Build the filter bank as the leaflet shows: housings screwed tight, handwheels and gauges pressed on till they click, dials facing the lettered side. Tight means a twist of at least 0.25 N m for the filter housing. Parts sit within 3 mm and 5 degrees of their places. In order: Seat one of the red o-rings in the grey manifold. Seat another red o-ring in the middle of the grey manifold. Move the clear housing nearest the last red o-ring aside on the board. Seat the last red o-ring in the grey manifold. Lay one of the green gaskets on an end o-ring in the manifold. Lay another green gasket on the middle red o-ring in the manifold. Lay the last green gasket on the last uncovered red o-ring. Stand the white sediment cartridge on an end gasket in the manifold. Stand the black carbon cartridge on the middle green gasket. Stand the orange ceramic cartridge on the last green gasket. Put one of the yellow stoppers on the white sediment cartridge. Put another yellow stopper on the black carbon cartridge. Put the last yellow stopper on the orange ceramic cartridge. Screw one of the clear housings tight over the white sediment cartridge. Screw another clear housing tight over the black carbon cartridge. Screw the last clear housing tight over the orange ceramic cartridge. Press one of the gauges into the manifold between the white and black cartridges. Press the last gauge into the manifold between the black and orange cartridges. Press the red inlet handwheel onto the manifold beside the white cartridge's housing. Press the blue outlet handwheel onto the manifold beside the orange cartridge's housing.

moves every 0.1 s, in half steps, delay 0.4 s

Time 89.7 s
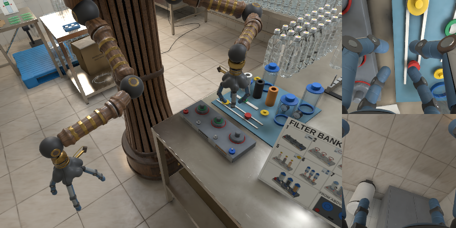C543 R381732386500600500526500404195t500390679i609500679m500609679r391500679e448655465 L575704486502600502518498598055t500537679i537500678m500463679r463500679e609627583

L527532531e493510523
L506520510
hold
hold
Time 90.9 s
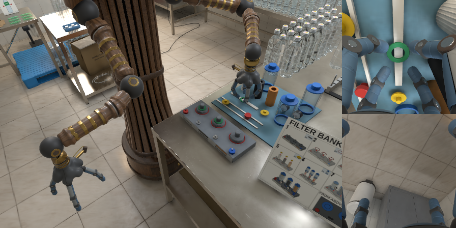C543 R381732386500600500526500404195t500390679i609500679m500609679r391500679e448655465 L597719509500600500517500599055t500537679i537500678m500463679r463500679e607632612

L498500501
hold
hold
Lt500495500i496500500m500505500r504500500
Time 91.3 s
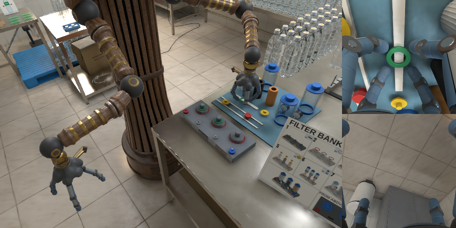C543 R381732386500600500526500404195t500390679i609500679m500609679r391500679e448655465 L597723509500600500517500599055t500537679i537500678m500463679r463500679e606634612

hold
Lt500495500i496500500m500506500r504500500
Lt500496500i496500500m500504499r505500500
Li496500500m500503500
Lt500499499i499500499m500503499r501500499
Lt500498498i497500498m500506497r502500498
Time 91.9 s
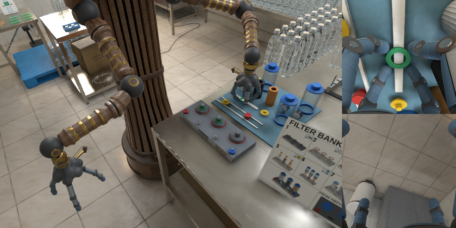C543 R381732386500600500526500404195t500390679i609500679m500609679r391500679e448655465 L597723509500600500517500599048t500534679i535500679m500466679r465500679e606634612

hold
L497488499m500504498
L496470498m501503499
L489458479
